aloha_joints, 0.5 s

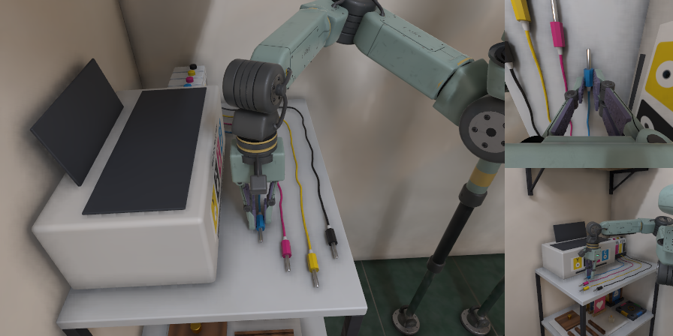R joints 59 105 -83 120 -72 85 -28, 636 39 21, 1 6 -100, 100 -1 1, 14. Torso joints 571. Camera 634 463 479, 2 -77 -63, -100 2 -5
[1.026, 1.836, -1.452, 2.097, -1.261, 1.483, -0.481, 0.12, 0.571]

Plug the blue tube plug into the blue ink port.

[1.121, 1.899, -1.385, 2.101, -1.187, 1.499, -0.280, 0.00, 0.571]
